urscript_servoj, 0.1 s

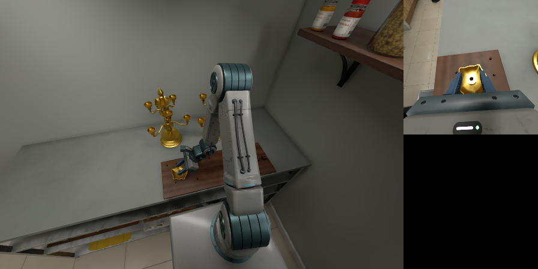R joints 8 44 9 134 86 37 5, 408 155 64, 2 69 -73, 100 -3 -1, 42. Torso joints 604. Base. Camera 0 131 783, 65 -16 -75, -24 -97 0
servoj([0.1470, 0.7656, 0.1653, 2.3333, 1.5034, 0.6430, 0.0907])
rq_move(158)
set_torso([0.604])
set_base([0.000, 0.000, 0.0000])

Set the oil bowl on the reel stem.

servoj([0.1494, 0.8123, 0.1659, 2.3164, 1.5339, 0.6357, 0.0437])
set_base([0.000, 0.000, -0.0001])
